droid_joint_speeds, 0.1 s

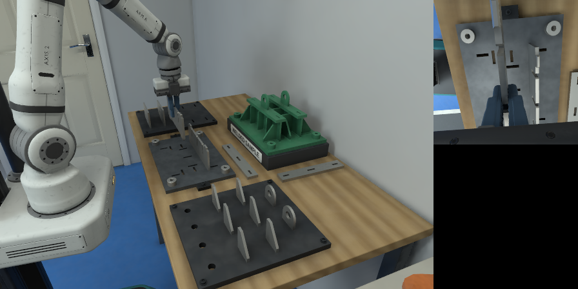R joints -37 11 122 0 47 -61, 390 248 137, 0 1 -100, 99 14 0, 6. Torso joints 484. Base. Camera 337 -709 527, 17 86 -48, 98 -22 -3

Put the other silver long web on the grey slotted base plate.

[0.28, -0.03, 0.45, 0.00, -0.41, -0.28, 1.00, 0.000, 0.000, 0.000, 0.00]
